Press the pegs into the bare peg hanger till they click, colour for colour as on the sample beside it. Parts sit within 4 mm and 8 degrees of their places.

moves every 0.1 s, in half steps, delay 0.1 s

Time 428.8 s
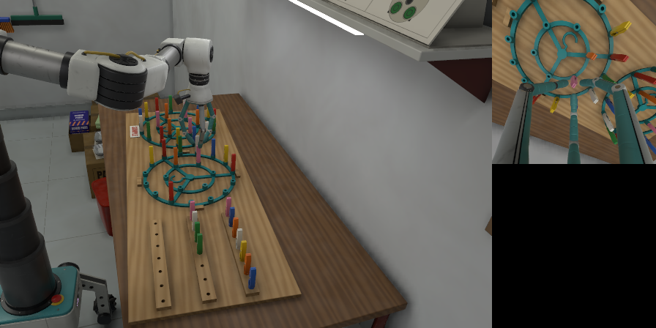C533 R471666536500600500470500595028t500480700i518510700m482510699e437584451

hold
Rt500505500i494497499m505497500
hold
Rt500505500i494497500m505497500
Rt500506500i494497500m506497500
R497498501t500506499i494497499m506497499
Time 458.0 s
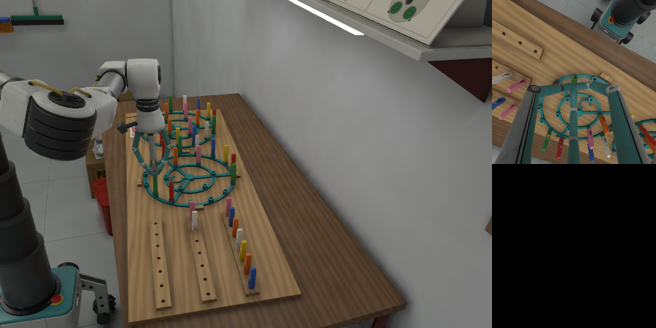C533 R444668492503600498476503597000t500493699i505502696m495502696e427585404

R533456459t500497500i502501500m498501500
R555462435t500490500i509505501m491505501
R574478413t500488500i511507502m489507502e469468438
R587490403502500501500i508506502
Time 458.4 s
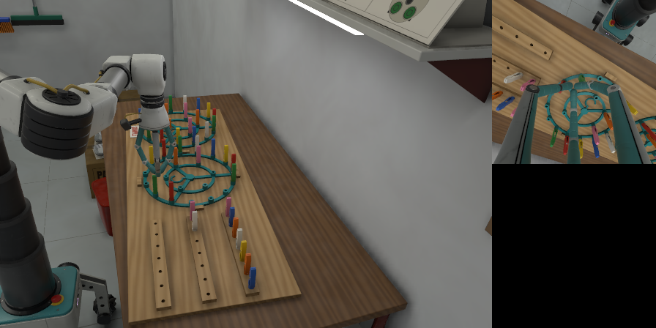C533 R449663486502600498476503597007t500489699i509504697m492504697e425582399

R593496397i504503502m496503502
R596498396502500501500
R592500399m499501501
R582504411
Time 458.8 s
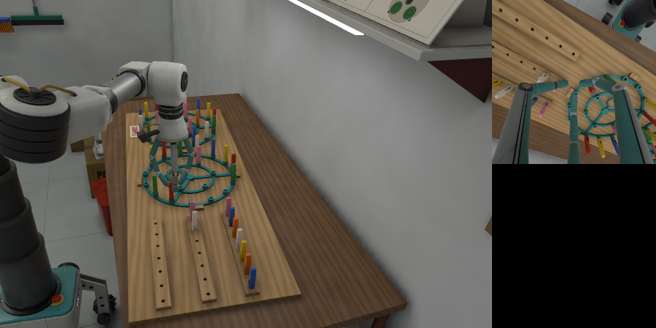C533 R463663470501600499476502597027t500480699i517510699m483510700e420578390

R566512427500500500500
R546518448502500501500
R529522466
R516520481
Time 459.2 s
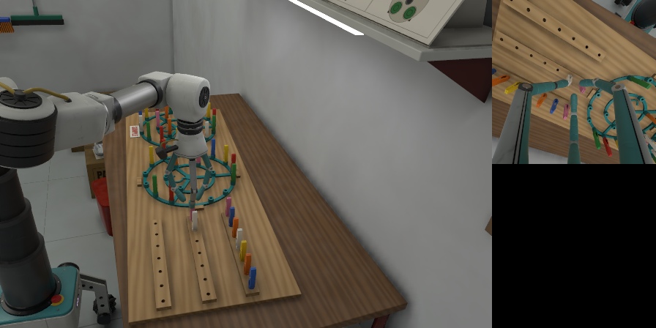C533 R475665457500600499476501597027t500480699i517510699m482510700e417578387

R505518491
hold
hold
hold
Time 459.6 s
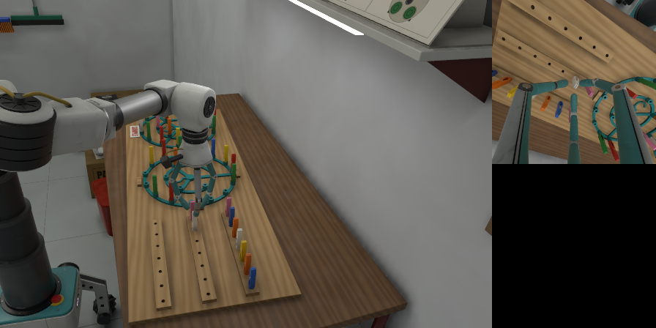C533 R477668454500600500476500597027t500480699i517510699m482510700e417579387

hold
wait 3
R497514501
R497530501e502506504
R497536501
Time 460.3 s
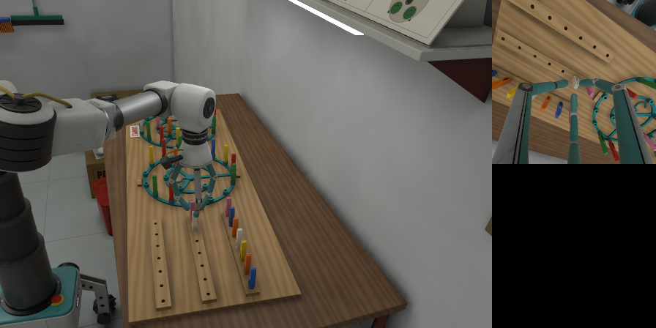C533 R477669454500600500476500597027t500480699i517510699m482510700e417579387

R497532501
hold
R496510502
hold
